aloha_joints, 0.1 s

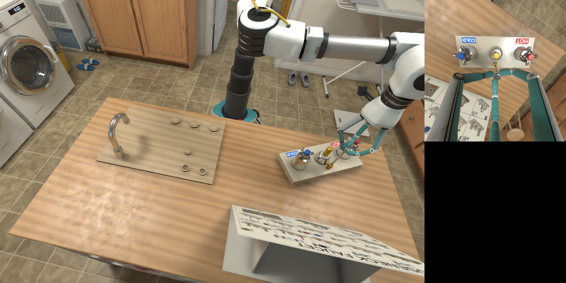R joints 79 49 -73 77 81 -95 -1, 663 -397 164, 1 2 -100, 88 47 2, 13, tips 0 -9 198, 14 8 199, -12 6 199. Torso joints 427. Base. Camera 571 -982 698, -36 47 -81, 75 66 5
[1.373, 0.851, -1.276, 1.352, 1.416, -1.653, -0.015, 0.08, 0.000, -0.009, 0.198, 0.014, 0.008, 0.199, -0.012, 0.006, 0.199, 0.427, 0.000, 0.000, 0.000]

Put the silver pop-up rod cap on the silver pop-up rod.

[1.372, 0.851, -1.276, 1.353, 1.415, -1.652, -0.013, 0.00, 0.001, -0.003, 0.196, -0.001, 0.001, 0.194, 0.002, 0.001, 0.194, 0.427, 0.000, 0.000, 0.000]
